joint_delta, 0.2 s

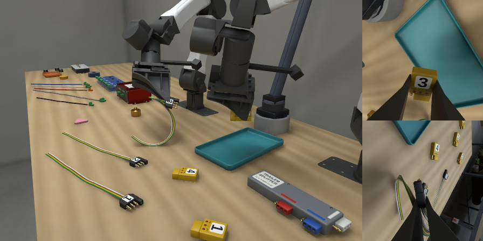R joints 14 -24 143 20 56 50, 287 -117 115, 40 68 -62, 19 60 78, 9. L joints 52 0 113 58 67 9, 168 48 98, -21 -36 -91, 66 64 -40, 31. Camera 635 476 305, -52 -78 -35, -83 56 -2

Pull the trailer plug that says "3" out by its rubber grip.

R462529553407461449495 L541504493503589523495
